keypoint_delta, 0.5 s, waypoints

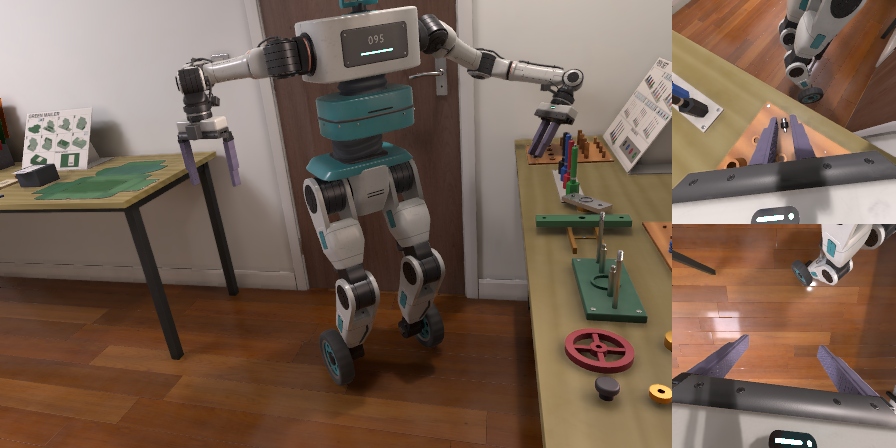R -373 354 1247, 0 100 0, 90 0 -43, 128. L 612 499 1603, -53 82 -23, -40 -1 91, 23. Base. Camera 1264, -5 39 92, 99 13 0

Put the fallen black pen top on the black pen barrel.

L500502500509500479491500521 B500500500
